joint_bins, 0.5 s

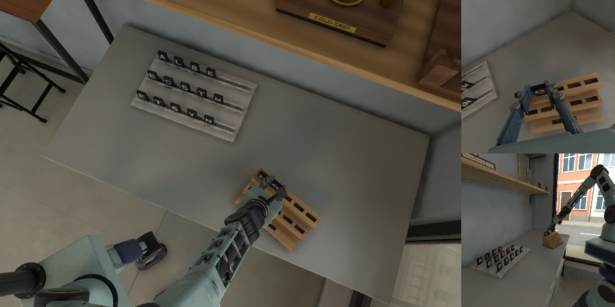R joints 33 38 34 117 -1 -5 -30, 631 18 194, 61 22 -76, 33 -95 -1, 35. Torso joints 412. Base. Camera 408 -64 1147, 16 24 -96, 86 -51 1

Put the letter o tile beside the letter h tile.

130 134 130 128 147 123 105 48 128 128 128 128
